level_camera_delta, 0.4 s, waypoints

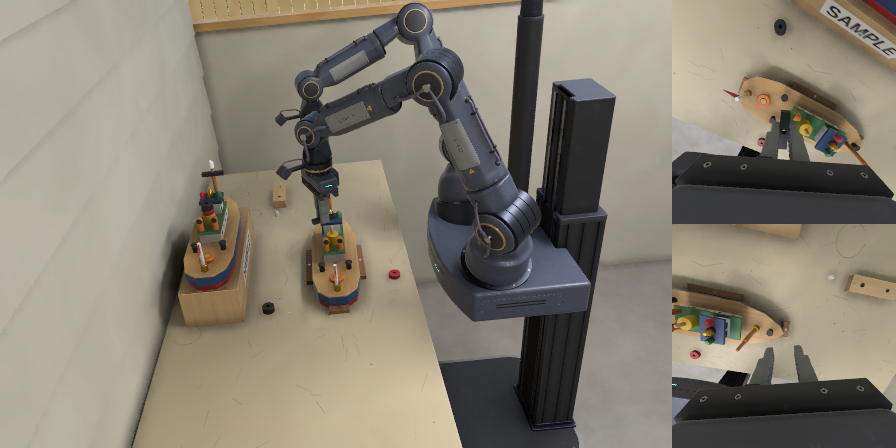R -110 702 1529, 1 100 -1, -33 1 95, 28. L -91 713 1246, 0 100 0, -43 0 90, 12. Base. Camera 914, -4 51 86, 100 8 0

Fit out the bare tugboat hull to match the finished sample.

R481513619501548500500 L505486644499531499488 B500500500
